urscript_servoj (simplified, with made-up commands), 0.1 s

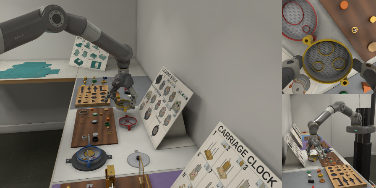R joints -12 65 -6 58 -12 67 -127, 769 117 78, 0 0 -100, -42 91 0, 90, tips 0 -61 176, 30 105 172, 0 53 178, -30 107 170. Torso joints 874. Base. Camera 188 -901 613, 52 76 -38, 83 -56 2
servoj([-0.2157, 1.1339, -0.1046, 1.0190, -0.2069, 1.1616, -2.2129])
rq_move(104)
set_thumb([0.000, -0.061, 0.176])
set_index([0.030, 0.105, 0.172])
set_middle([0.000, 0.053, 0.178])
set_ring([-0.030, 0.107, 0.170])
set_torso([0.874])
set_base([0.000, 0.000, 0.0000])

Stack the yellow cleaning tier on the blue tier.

servoj([-0.1938, 1.0065, -0.1158, 1.2552, -0.1573, 1.0420, -2.2306])
rq_move(129)
set_thumb([0.000, -0.051, 0.176])
set_index([0.030, 0.102, 0.174])
set_middle([0.000, 0.039, 0.177])
set_ring([-0.030, 0.099, 0.175])
set_base([0.000, 0.000, 0.0002])
